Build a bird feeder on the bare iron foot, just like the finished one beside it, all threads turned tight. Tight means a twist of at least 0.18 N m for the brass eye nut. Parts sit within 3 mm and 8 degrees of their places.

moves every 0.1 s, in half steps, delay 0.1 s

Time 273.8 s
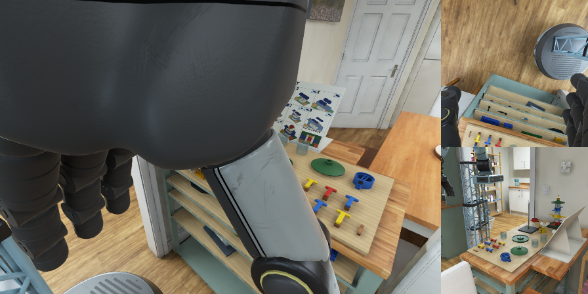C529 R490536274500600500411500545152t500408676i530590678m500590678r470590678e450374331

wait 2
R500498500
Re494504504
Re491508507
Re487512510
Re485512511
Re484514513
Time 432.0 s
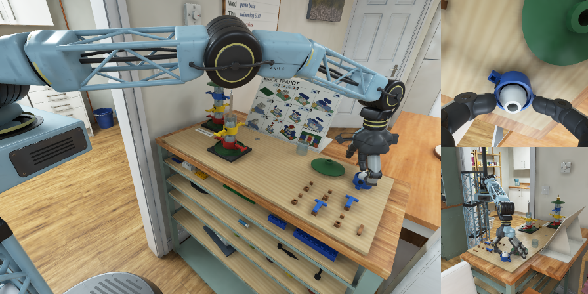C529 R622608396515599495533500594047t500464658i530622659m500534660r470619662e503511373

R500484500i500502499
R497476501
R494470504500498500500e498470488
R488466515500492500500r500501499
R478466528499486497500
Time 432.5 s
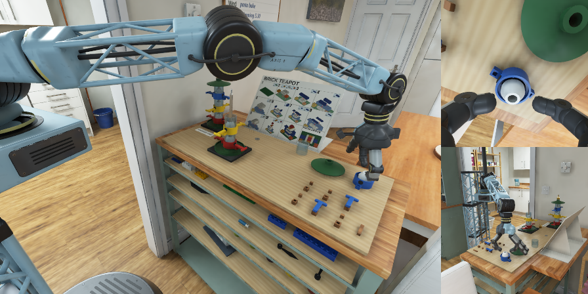C529 R621602397515599495531500595047t500464658i530625657m500534660r470624657e502505371

R471472540499480497500
R465480544499478497500
R469490539501480498500
R476494529501484498500
R484496518501490498500
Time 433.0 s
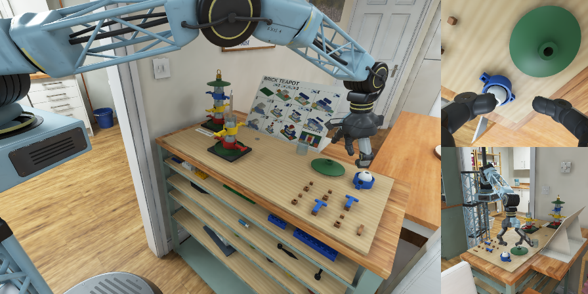C529 R614597407519598497514500599047t500464658i530625657m500534660r470625657e499489371

hold
hold
hold
Rt500498502m500502502
Rt500486513m500514512
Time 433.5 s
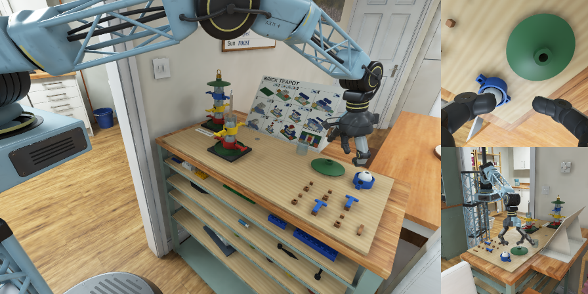C529 R613597408519598498513500599048t500463659i530625657m500534661r470625657e499488370

Rt500468519m500535518
Rt500452515m500542515
Rt500460506m500535506
Rt500475499m500519500
Rt500488498m500512499
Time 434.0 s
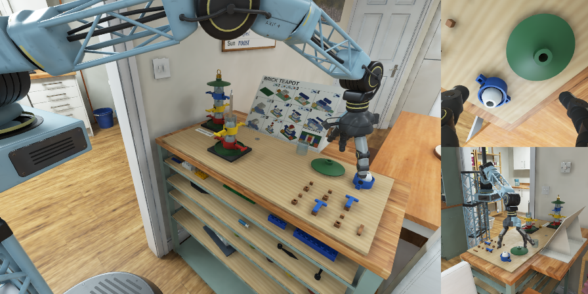C529 R613597408519598498513500599144t500415678i530625657m500582679r470625657e499488370

Rm500506499
hold
R495498507500496500500t500503500m500495500
R490496515500492500500t500507500m500492500
R476494533499484497500t500510499m500490500
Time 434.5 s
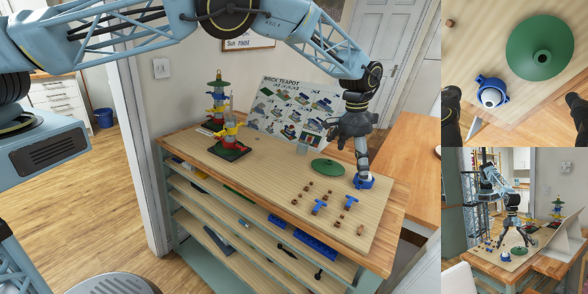C529 R613597408519598498511500599152t500409677i530625657m500587678r470625657e499488370

R460492553500474496500t500510499m500490500
R443490572500462494500t500509499m500490500
R435488584500456494500t500508500m500489500
R432488589500454494500t500507500m500489500
R431488593502452494500t500507500m500489500e481456499
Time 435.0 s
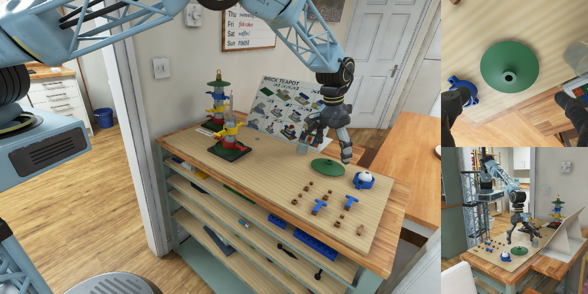C529 R599595427524597505478500597120t500425676i530625657m500568678r470625657e494473373

R433488587502454494500t500507500m500489500e485464494
R440490575504458495500t500507499m500489499
R454492561503468497500t500508499m500489499
R469494541503478499500t500509500m500489500
R482496525503488499500t500509500m500489501
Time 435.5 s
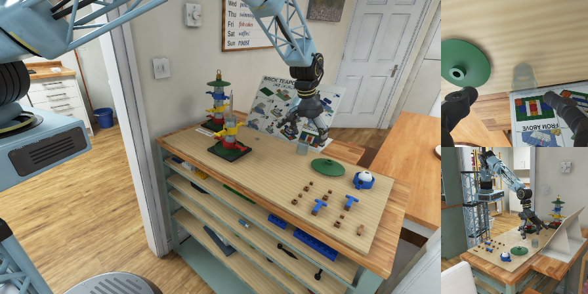C529 R586592444525596514449501586096t500434676i530625657m500553678r470625657e491467372

Rt500509500m500495500
Rt500510500m500495500
Rt500510500
R500500500t500509500m500498500
Rt500499500
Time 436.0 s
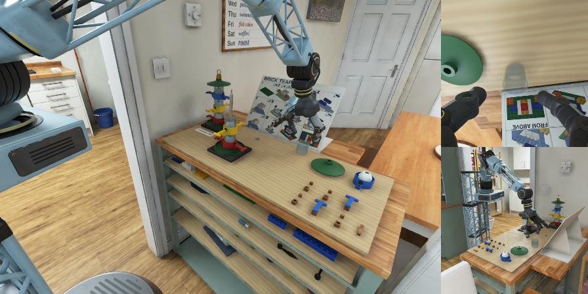C529 R584592446525596516446500584074t500447676i530625657m500544678r470625657e491466372

Rt500504500i500499501m500491499r500498502
Rt500500499i500499500m500499500r500499500
Rt500504500i500500499m500502500r500500499
R500502500t500504500i500502498r500501499
R503508503t500504500i500503497r500503497
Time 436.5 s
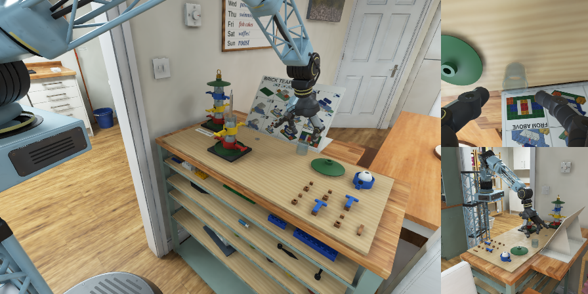C529 R584592446525596516446500584068t500451676i530621661m500543678r470621661e491466372

R507518505i500503497m500501500r500503497
R510530508i500505496r500505496
R510542508i500505496
R512544509r500505496
R509544506i500502498
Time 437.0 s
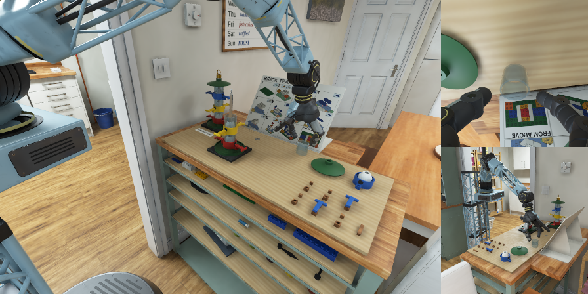C529 R587601448524596516446500584067t500454676i530624658m500543678r470624658e493473375

R506536502r500501499
R502528501
R499518502
R499510502
R498504499
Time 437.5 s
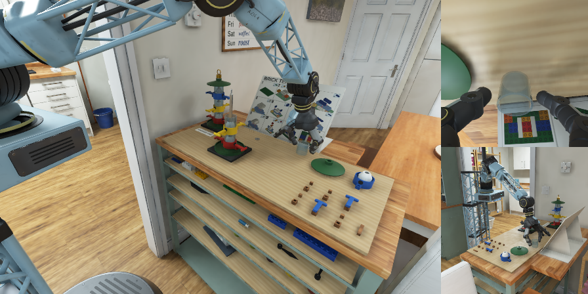C529 R588607449525596516446500584067t500454676i530624657m500543678r470625657e495478376

hold
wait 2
Rt500502500m500498500
Rt500506500m500494500
Rt500509500m500491500
Rt500511500m500490500
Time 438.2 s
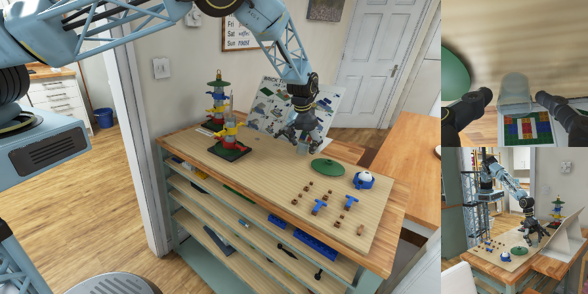C529 R587607449525596516446500584057t500458676i530624657m500539678r470625657e495478376

Rt500505499i500499501m500493499r500498501
Rt500514497i500494505m500479495r500495504
Rt500523493i500493506m500467488r500493506
Rt500524493i500492506m500466487r500492506
Ri500492506m500468488r500492506
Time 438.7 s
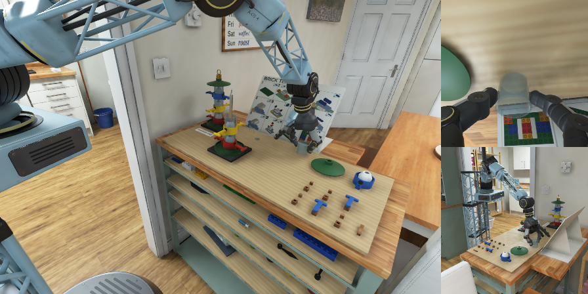C529 R587607449525596516446500584043t500465675i530619662m500531677r470619661e495478376

R500496500t500520494i500492506m500471490r500492506
R500488500t500518495i500492505m500474491r500492505
R501478496t500516496i500492505m500476493r500492505
R504468489500506500500t500515496i500492505m500477493r500492505
R513458477500514500500i500492505m500478494r500492505
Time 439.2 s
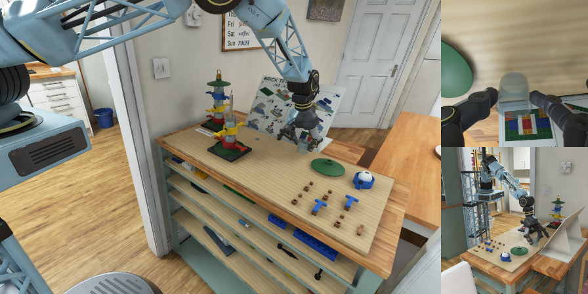C529 R588604448525596516447500585043t500465675i530606671m500532678r470606671e494475375

R524452462500522500500t500514497i500492504m500479494r500492504
R535452443500530500500t500513497r500494503
R546456428499536502500i500496502m500480494r500495502
R551466419499538502500i500496501r500496502
R557472415499538502500t500512497i500497501m500481494
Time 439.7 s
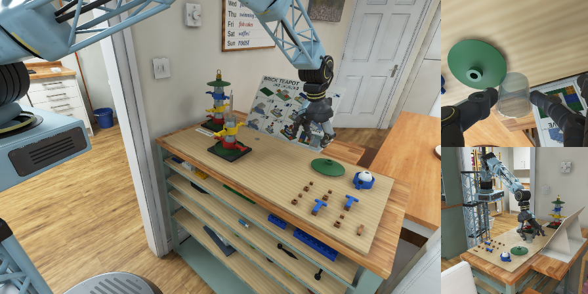C529 R597592433527596509471500596044t500465675i530596676m500532678r470596676e492470373

R558474413500538500500
R559476411498538499500e509518482
R559482411498538499500e513526484
R558488413500540500500e514532491
R555496416500542500500
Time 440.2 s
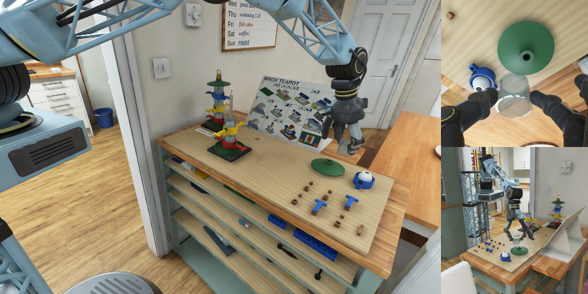C529 R613587410528596499505500600044t500465675i530595676m500532678r470595676e495475369

R545506425498542499500
R536518441499536497500
R525522458499526497500
R513518477499514497500
R503512493
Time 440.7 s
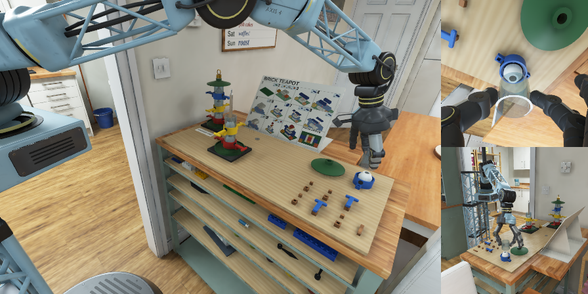C529 R621591396527596491532500595044t500465675i530595676m500532678r470595676e498484370

R500504500498502499500
hold
R500500500
hold
hold
hold
